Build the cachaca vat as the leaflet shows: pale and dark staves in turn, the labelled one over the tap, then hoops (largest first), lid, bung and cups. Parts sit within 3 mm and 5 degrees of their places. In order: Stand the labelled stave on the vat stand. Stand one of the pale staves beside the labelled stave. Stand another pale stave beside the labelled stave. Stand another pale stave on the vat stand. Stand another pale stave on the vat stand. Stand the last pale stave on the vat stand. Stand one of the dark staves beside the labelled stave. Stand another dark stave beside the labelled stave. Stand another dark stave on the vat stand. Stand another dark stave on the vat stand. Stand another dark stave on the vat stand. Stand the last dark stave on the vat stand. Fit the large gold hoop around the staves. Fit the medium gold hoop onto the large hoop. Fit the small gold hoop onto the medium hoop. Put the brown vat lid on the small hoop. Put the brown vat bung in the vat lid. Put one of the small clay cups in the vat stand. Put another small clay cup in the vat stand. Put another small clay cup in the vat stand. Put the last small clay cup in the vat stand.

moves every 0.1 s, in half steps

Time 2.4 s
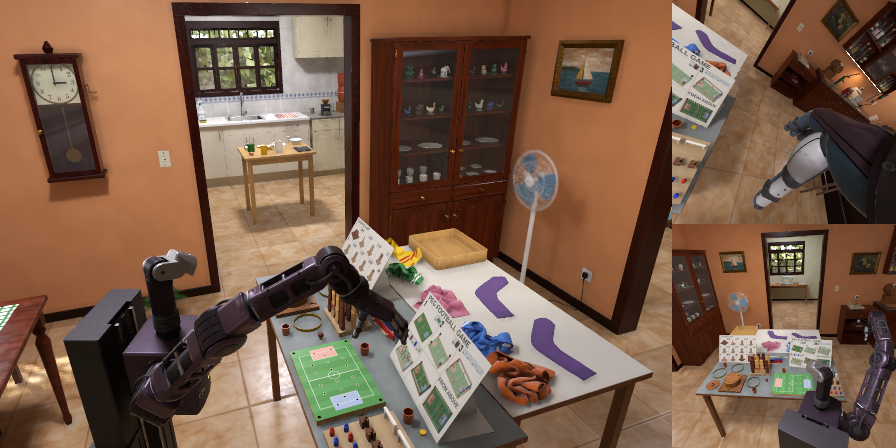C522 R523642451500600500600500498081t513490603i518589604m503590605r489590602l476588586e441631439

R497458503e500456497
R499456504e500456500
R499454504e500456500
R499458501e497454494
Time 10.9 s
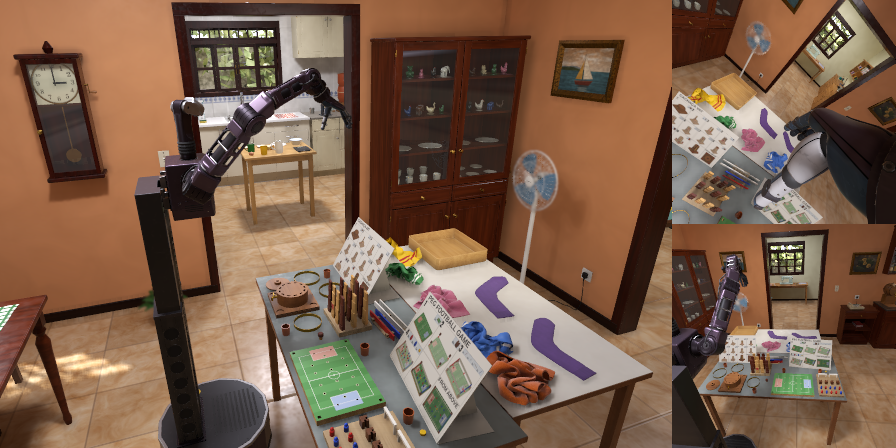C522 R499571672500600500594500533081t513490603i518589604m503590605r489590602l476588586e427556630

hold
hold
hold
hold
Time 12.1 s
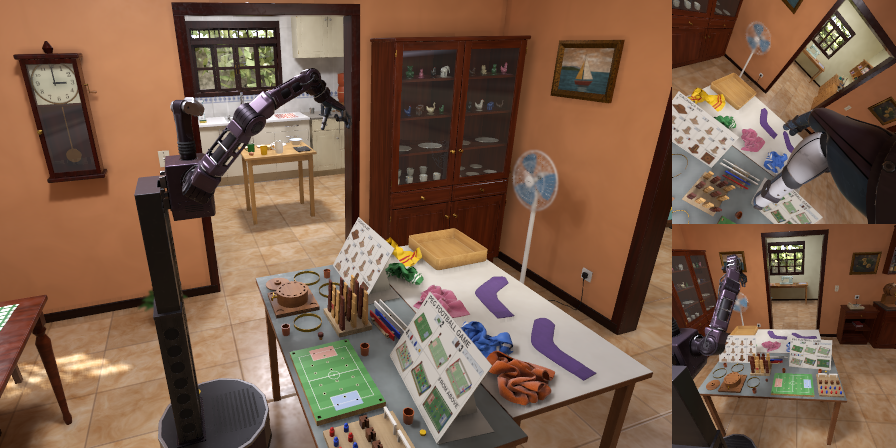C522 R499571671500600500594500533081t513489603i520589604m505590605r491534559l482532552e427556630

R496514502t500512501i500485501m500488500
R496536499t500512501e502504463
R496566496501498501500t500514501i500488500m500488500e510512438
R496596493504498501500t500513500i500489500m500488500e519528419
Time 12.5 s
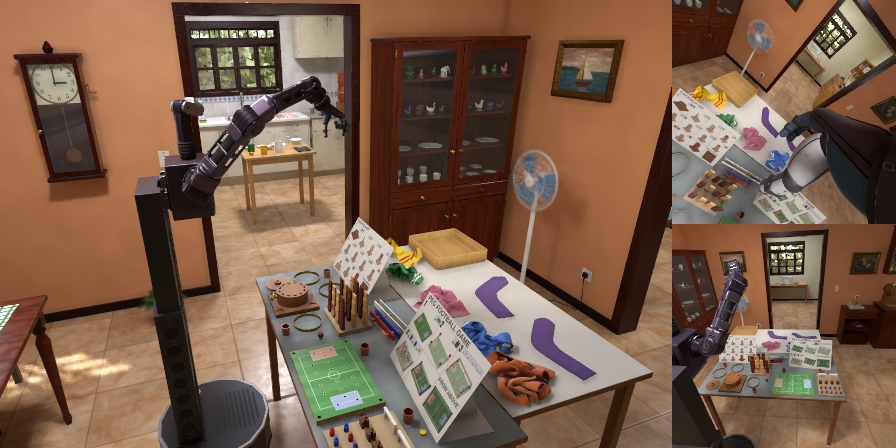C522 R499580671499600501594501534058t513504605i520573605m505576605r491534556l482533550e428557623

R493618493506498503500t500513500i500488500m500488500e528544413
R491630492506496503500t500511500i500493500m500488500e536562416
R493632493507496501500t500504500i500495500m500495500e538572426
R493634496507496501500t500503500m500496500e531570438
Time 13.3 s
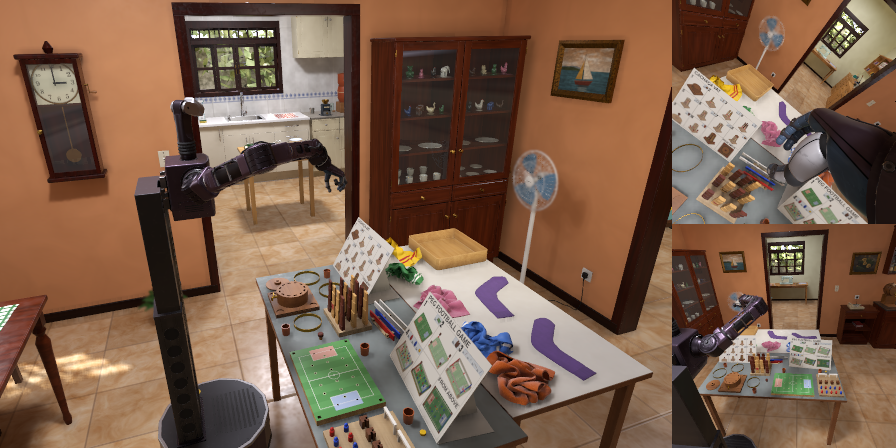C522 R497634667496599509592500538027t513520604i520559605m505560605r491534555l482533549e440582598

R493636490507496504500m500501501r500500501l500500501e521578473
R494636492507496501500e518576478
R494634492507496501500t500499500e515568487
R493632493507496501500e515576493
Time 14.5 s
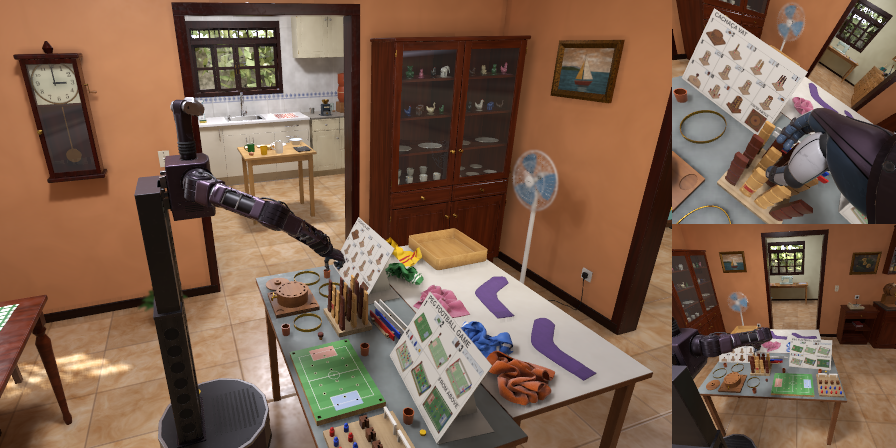C522 R494716662488597522589501546032t513517604i520562605m505561606r491534556l482533550e447631599

R496592496503500500500
R499568499
R500538500
hold
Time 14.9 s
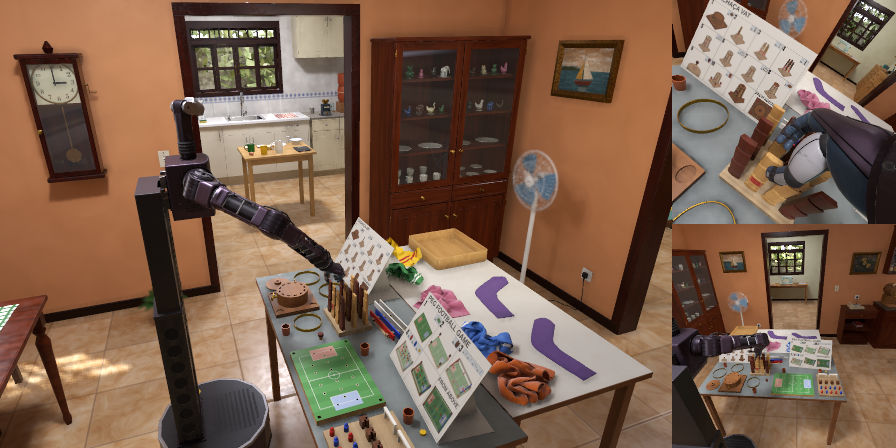C522 R494729661488597523589500546032t513517604i520562605m505561606r491534556l482533550e446641604

hold
R499498501
hold
R499502501
R499520504
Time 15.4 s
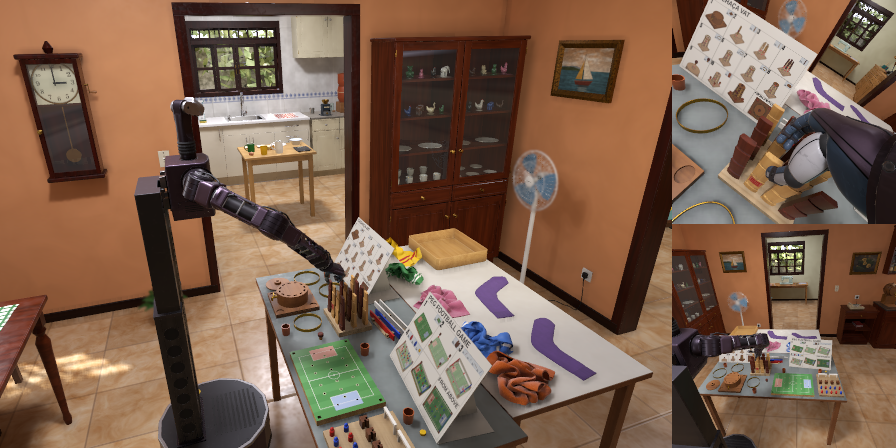C522 R494729661488597523589500545032t513517604i520562605m505561606r491534556l482533550e446642604

R499538507
R499544507
R499538507
R497522503
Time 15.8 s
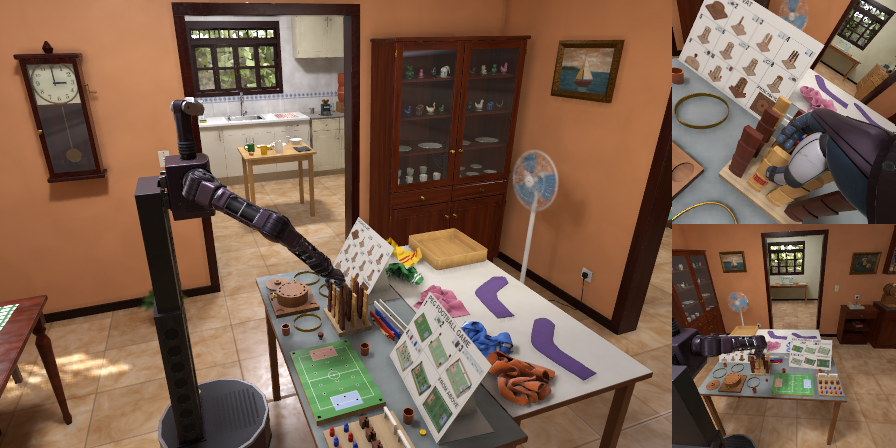C522 R494737662488597523589500546032t513517604i520562605m505561606r491534556l482533550e445647610

hold
hold
hold
hold
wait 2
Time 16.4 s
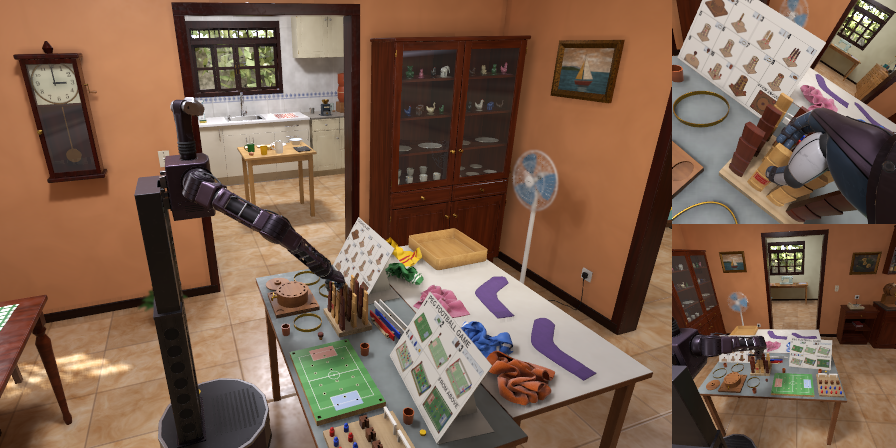C522 R494738662488597523589500545032t513517604i520562605m505561606r491534556l482533550e445648610

R496498502
hold
hold
hold
Rt501507500i498497500m498495500
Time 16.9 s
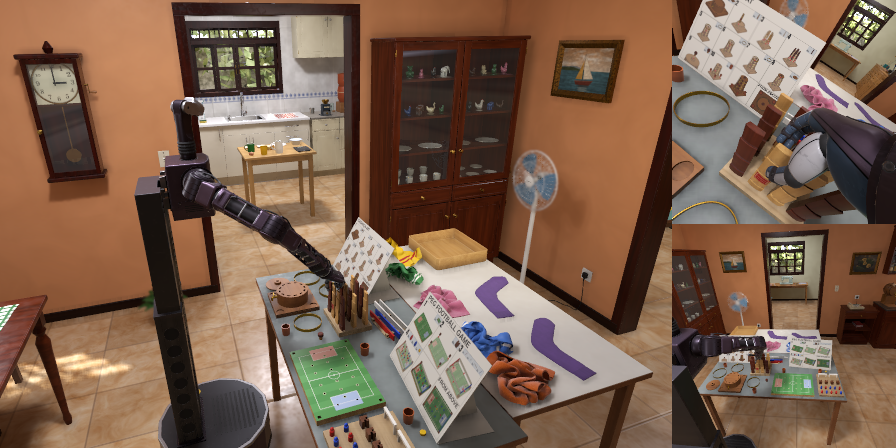C522 R494738662488597523589500545032t513517604i520562605m505561606r491534556l482533550e445648610

Rt500509500i499495500m498493498
Rt500510500i499493499m499493498
Rt501510499i500493498m500493497
Rt502511498i500493498m500493497
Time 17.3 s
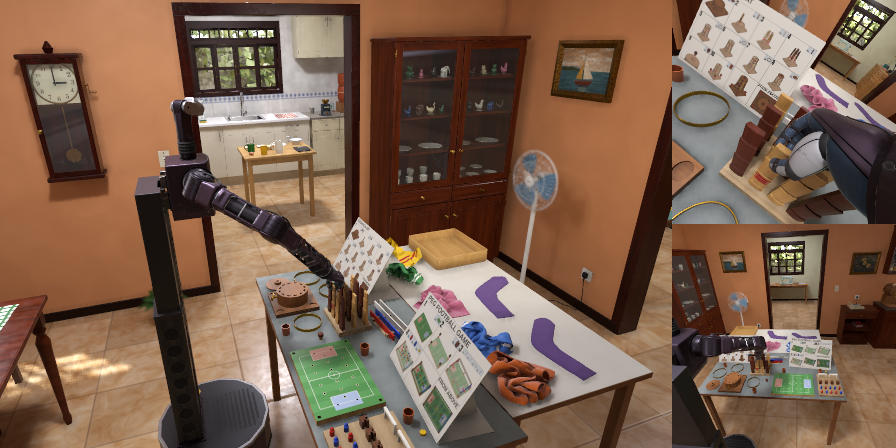C522 R494738662488597523589500545011t513529604i518553604m504552603r491534556l482533550e445648610

Rt502511498i500494499m500494498
Rt502510498i500495499m500494498
Rt501510498i499495499m500494498
Rt500512496i499494498
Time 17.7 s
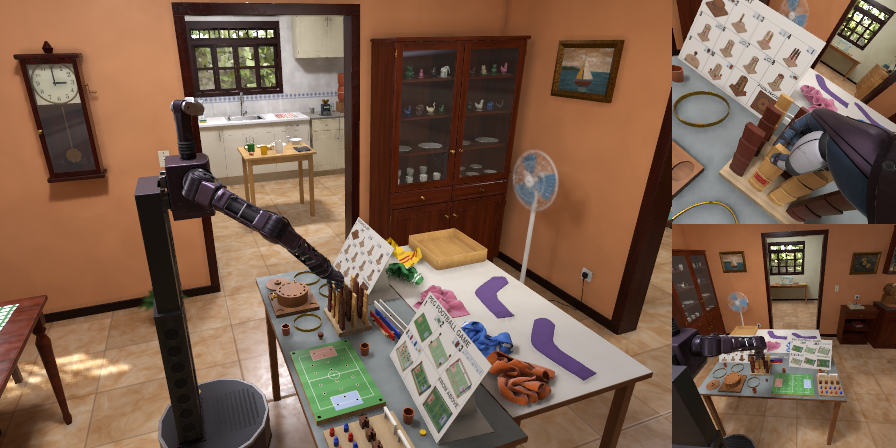C522 R494738662488597523589500545004t515533604i518551604m503548602r491534556l482533550e445648610

Rt500515494
Rm501495497
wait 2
R497490503
R497480503
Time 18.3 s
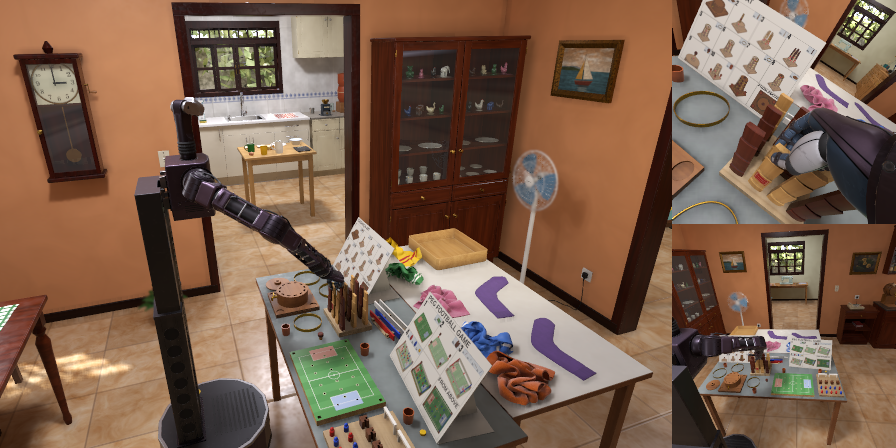C522 R494738662488597523589500545004t515534604i518552604m504549602r491534556l482533550e445648609

R497468500
R497464500
R497474500500498500500
R497488503
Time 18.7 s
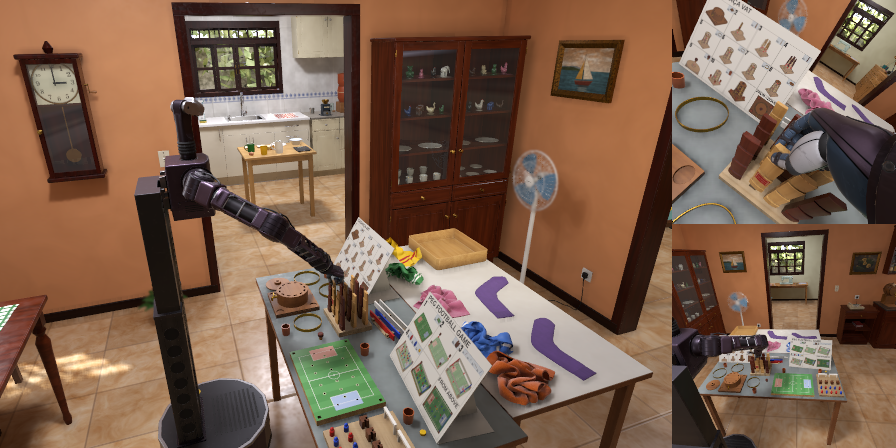C522 R494732662488597523589500546004t515534604i518552604m504549602r491534556l482533550e445644606

hold
hold
hold
R497478500
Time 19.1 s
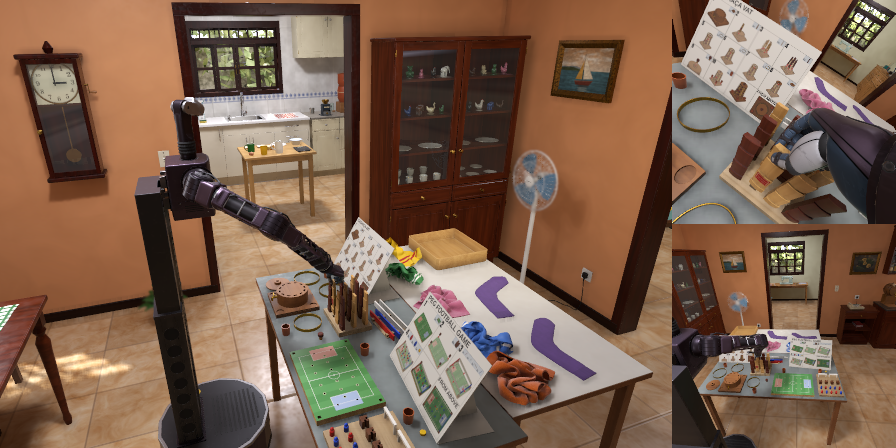C522 R494732662488597523589500546004t515534604i518552604m504549602r491534556l482533550e446644606

R492456500e502470474
R470446502e492472454
R444450504501498501500
R408464506
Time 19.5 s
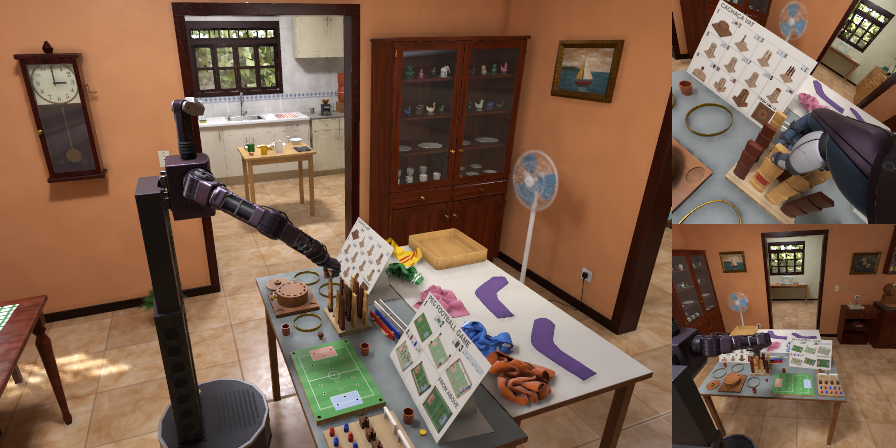C522 R489723663488597523589500546004t515534604i518552604m504549602r491534556l482533550e444639598

R384476511501496501500
R372484524
R372490541501496501500e471530475
R378494561e484536502
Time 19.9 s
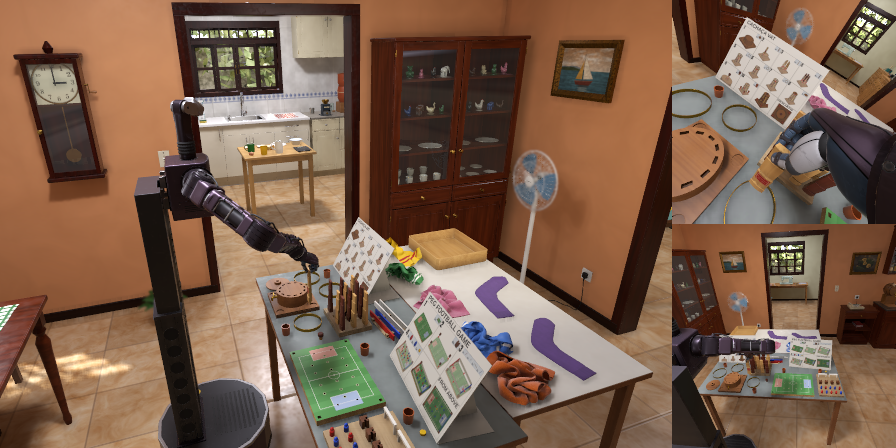C522 R465719666487596523588500548004t515534604i518552604m504549602r491534556l482533550e436645587

R387494575501496501500e495542526
R395494585501496501500e500550544
R399496589e501554559
R413500580500498503500
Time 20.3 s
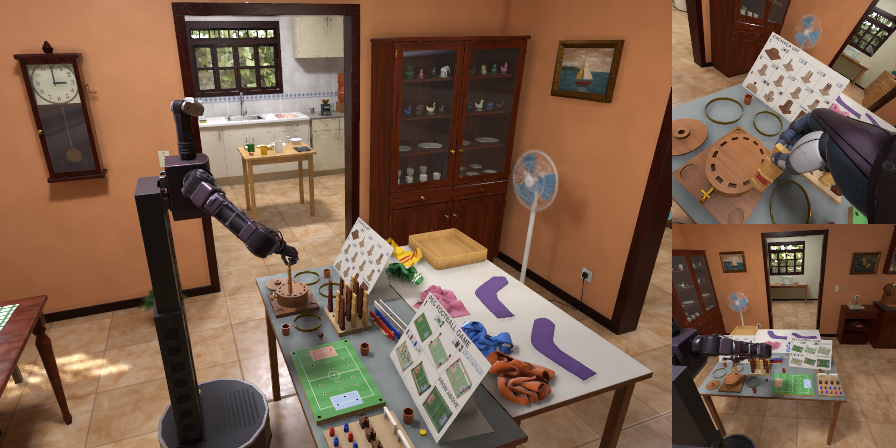C522 R445718680486596524587500550004t515534604i518552604m504549602r491534556l482533550e435655596

R429504565
R453512544
R471516525
R488512510
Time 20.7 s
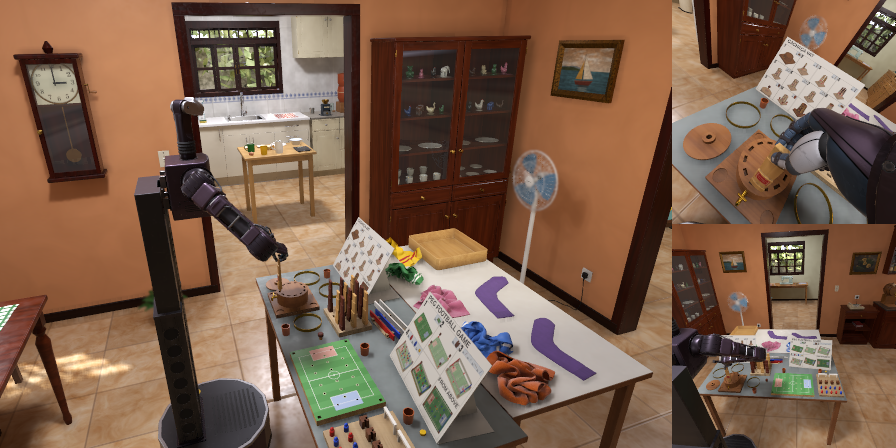C522 R432720692485596524587501550004t515534604i518552604m504549602r491534556l482533550e434662605

hold
hold
hold
hold
R499498507501498499500
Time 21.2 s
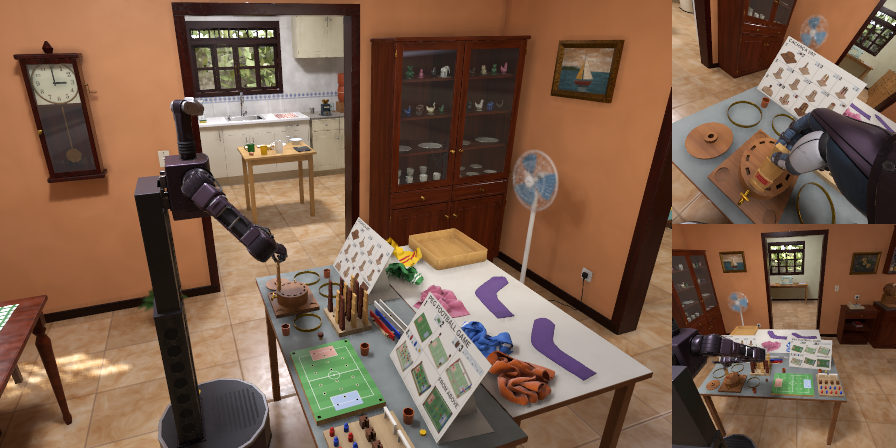C522 R432720692485596524586501550004t515534604i518552604m504549602r491534556l482533550e434663605

R500498511
hold
R500500506
hold
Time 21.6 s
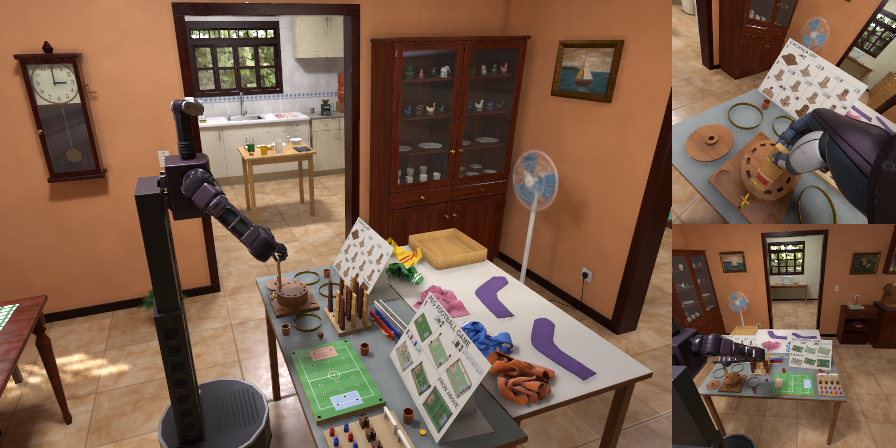C522 R432720694485596524586501551004t515534604i518552604m504549602r491534556l482533550e434663606

hold
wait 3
R497502500
R497504500
R499508501
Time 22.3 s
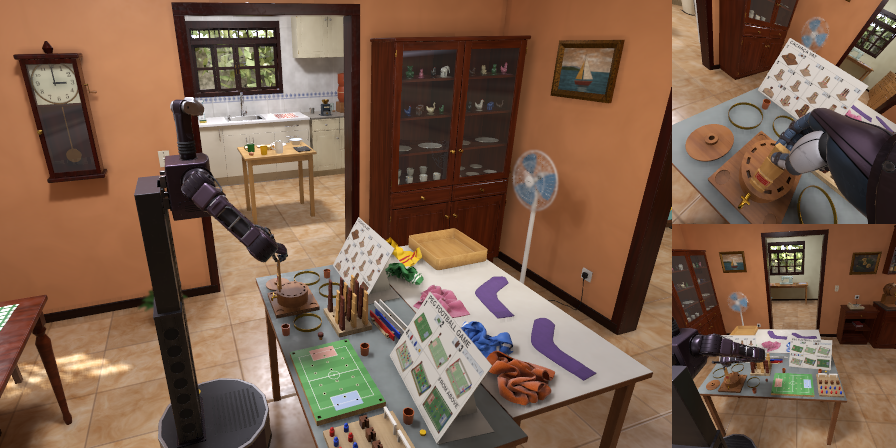C522 R432720693485596524586500551004t515534604i518552604m504549602r491534556l482533550e434663606

R499508501
R497508503
R497508503
R499508501
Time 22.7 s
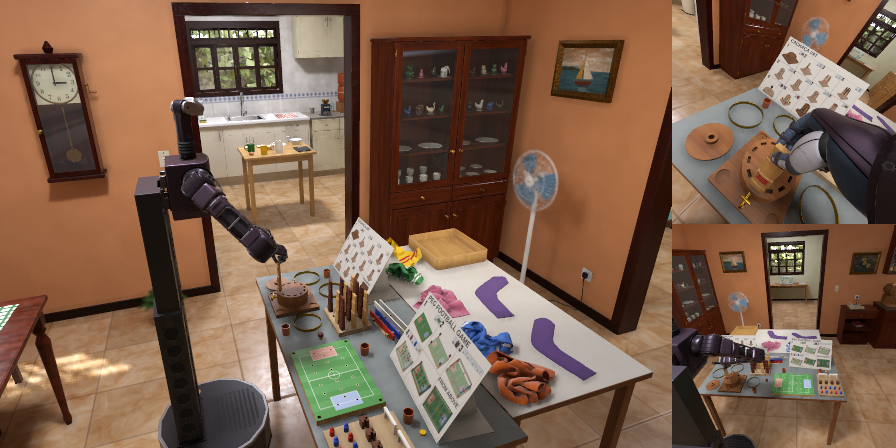C522 R432722694485596524586500551004t515534604i518552604m504549602r491534556l482533550e433664606

R499508501
R499510501
R499512501
R499508501
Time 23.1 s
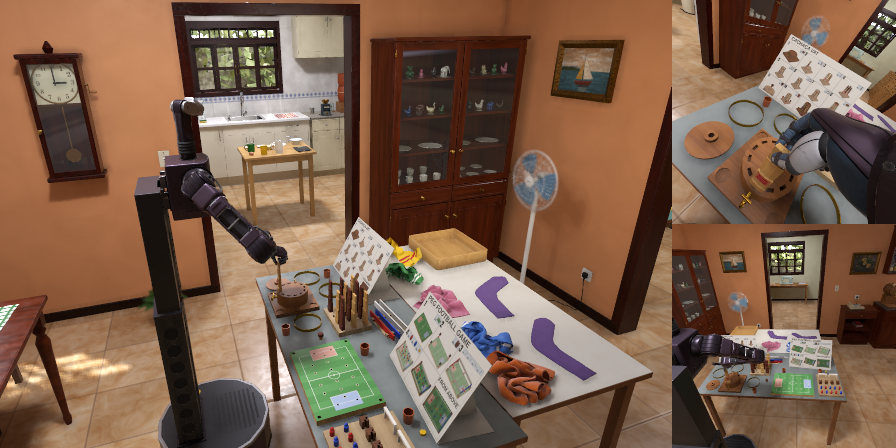C522 R432724694485596524586501551004t515534604i518552604m504549602r491534556l482533550e432665607

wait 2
R499500501t500511496i500495499m500496498
Rt500504499i500498500m500499500
Rt500499500i500501500m500501500
Rt500497500i500503500m500503500
R499500501t500495500i500505500m500505500
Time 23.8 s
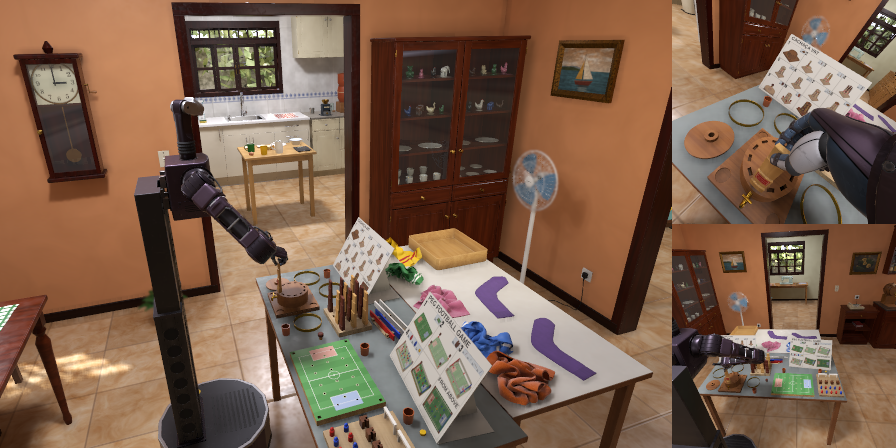C522 R432725694485596524586500551007t515532604i518553604m504551602r491534556l482533550e432665607

Rt499486500i500509501m500510502
Rt498488500i501506501m501507502
Ri501501500m501503502
Rm501500501
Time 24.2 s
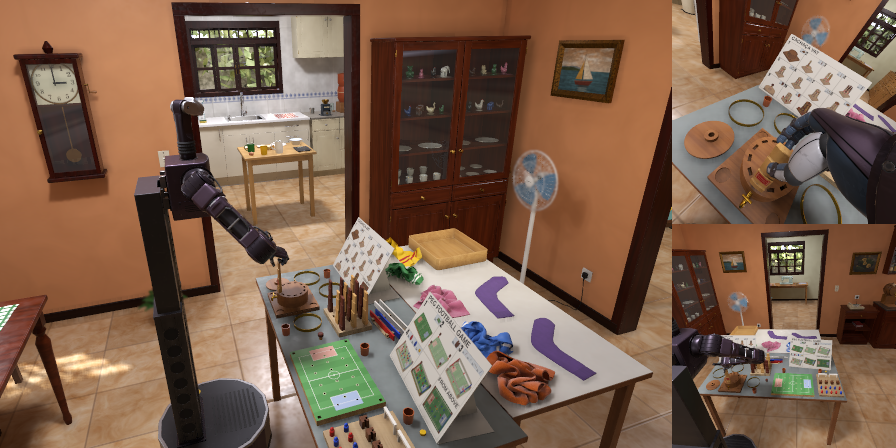C522 R432725694485596524586500551027t513520604i519560605m504559604r491534556l482533550e432665607

Ri501499500m501500501
R499496501
R501488499e510488496
R510478493
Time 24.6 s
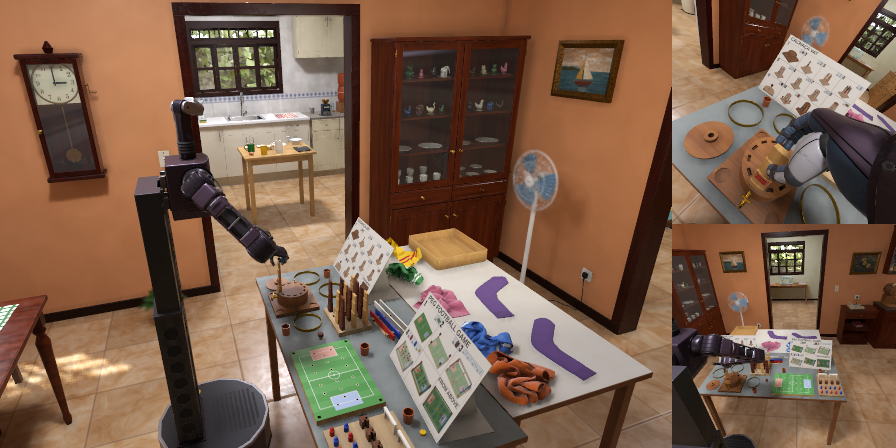C522 R432723693485596524586500551028t513519604i520559605m505559605r491534556l482533550e433664606

R526480478499500499500
R547486459493500496500
R565496440487502493500
R578504430481502491500e515456461
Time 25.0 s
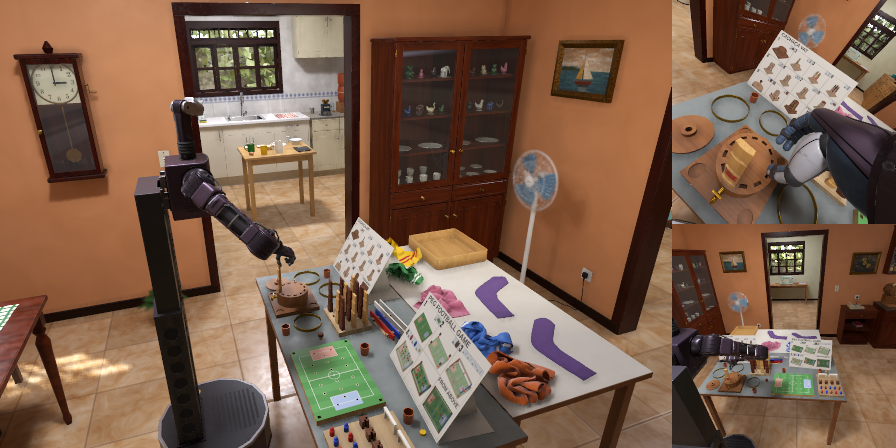C522 R443721684489598519586501550028t513519604i520559605m505559605r491534556l482533550e435658600

R586510424478502488500e515454467
R592512424477502486500
R596512428476504485500
R597514435473504485500
